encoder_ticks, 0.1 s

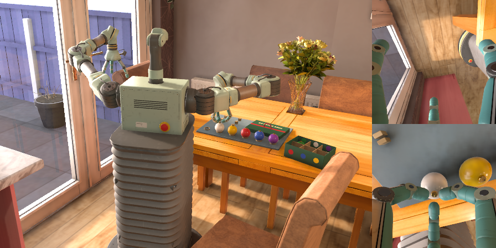R joints 98 56 -100 125 -120 103 15, 398 -257 850, 0 0 -100, -93 -37 1, 18, tips 0 -17 133, 15 9 133, -14 8 133. L joints 119 51 -101 77 -124 133 -113, 520 393 1043, 0 0 -100, 0 -100 0, 142, tips 0 82 147, 71 -41 147, -71 -41 147. Torso joints 257. Base. Camera -1516 -424 1619, 91 17 -38, 19 -98 1
3167,2688,914,3475,683,3219,2217,18,0,-17,133,15,9,133,-14,8,133,3401,2629,900,2919,633,3567,757,142,0,82,147,71,-41,147,-71,-41,147,257,0,0,2048

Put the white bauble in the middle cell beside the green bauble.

3153,2688,911,3476,672,3207,2224,18,0,-17,133,15,9,133,-14,8,133,3401,2629,900,2919,633,3567,757,142,0,82,147,71,-41,147,-71,-41,147,257,0,0,2048
